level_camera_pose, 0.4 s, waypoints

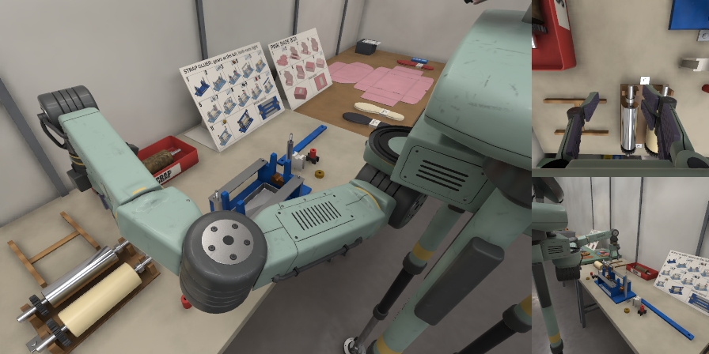R -319 467 424, -2 100 1, 80 2 -60, 68. Base. Camera 1385, 2 65 76, 100 -3 0
R420617356498600501580502440068 B500500500

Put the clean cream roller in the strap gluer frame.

R423621317500600500580500440068
